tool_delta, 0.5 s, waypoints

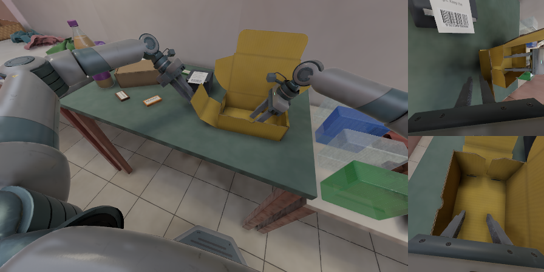R 218 443 471, -41 90 12, 28 0 96, 64. L -53 390 559, 62 77 -19, 73 -64 -22, 21. Base. Head 17 49. Camera 461, 0 76 65, 100 0 0

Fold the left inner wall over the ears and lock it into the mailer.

R494498517500499500501 L502567516500500499527 B500500500
